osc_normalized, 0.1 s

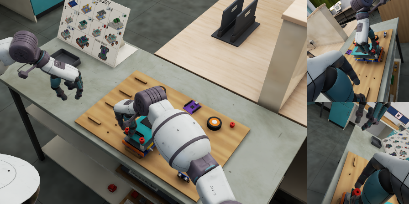R 703 45 889, -2 -1 -100, 18 98 -1, 12, tips 23 33 154, 24 75 156, 9 55 87. L 641 263 982, 0 -1 -100, -70 72 0, 13, tips 22 -34 153, 23 -81 155, 9 -55 93. Base. Camera 111 -545 1905, 54 42 -72, 61 -79 0

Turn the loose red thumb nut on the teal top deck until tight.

[0.000, 0.000, 0.000, 0.000, 0.000, 0.000, 0.91, -0.031, 0.025, 0.002, 0.035, -0.021, 0.000, 0.000, 0.000, 0.000, 0.000, 0.000, 0.000, 0.000, 0.000, 0.000, 0.78, 0.000, 0.000, 0.000, 0.000, 0.000, 0.000, 0.000, 0.000, 0.000, 0.000, 0.000, 0.000]
